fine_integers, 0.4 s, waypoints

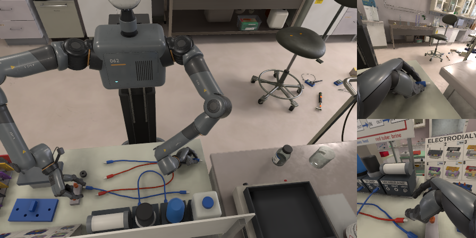R 490 -266 953, 6 68 -74, 100 -9 0, 19, tips 26 20 124, 26 72 125, 6 40 65, -13 38 59. L 357 271 862, 8 66 -75, 99 -14 -2, 0, tips 23 -37 124, 25 -62 126, 6 -40 65, -13 -38 59. Base. Camera 918 36 1937, -61 14 -78, 15 99 6
48981,-26583,95294,-18783,-17124,-7331,1917,2588,2039,12411,2580,7188,12467,560,4024,6463,-1304,3768,5896,35679,27096,86198,-19436,-16701,-7211,0,2320,-3686,12395,2478,-6152,12577,560,-4000,6489,-1303,-3760,5907,0,0,0

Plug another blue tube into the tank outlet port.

48986,-26566,95307,-18784,-17125,-7330,1842,2600,2048,12405,2610,7147,12508,560,4026,6453,-1271,3774,5886,37299,27160,88615,-19544,-16558,-7293,0,2354,-5481,11733,2384,-4910,12178,560,-3904,6569,-1270,-3762,5978,-37,0,-2
